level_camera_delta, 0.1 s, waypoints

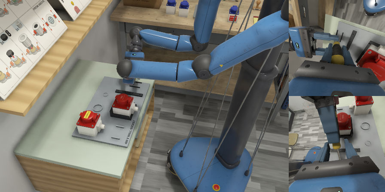R -64 893 1068, -8 65 -75, -99 0 11, 47. L -65 875 1040, 8 76 65, -14 65 -75, 30. Base. Camera 1025, -1 69 72, 100 1 0

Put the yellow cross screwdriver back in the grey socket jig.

R500503496500500500500 L500499499499500501470 B500500500
